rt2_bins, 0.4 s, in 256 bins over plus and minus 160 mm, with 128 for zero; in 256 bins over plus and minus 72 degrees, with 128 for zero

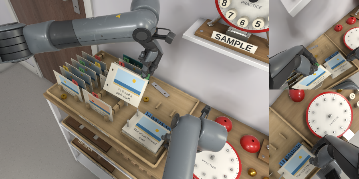R 591 -206 66, -10 83 -55, 16 -54 -83, 15, tips 16 31 123, 25 63 124, 6 63 125, -13 41 66. L 643 -49 251, -46 -5 -89, -88 -10 46, 0, tips 17 -40 123, 24 -53 124, 6 -52 124, -14 -42 56. Base. Camera 252 -339 727, 50 43 -75, 67 -74 2

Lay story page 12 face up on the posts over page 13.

0 133 126 167 137 109 135 208 128 128 128 128 128 128 128 128 128 128 128 128 131 118 127 128 132 128 255 128 128 128 128 128 128 128 128 128 128 128 128 128 128 128
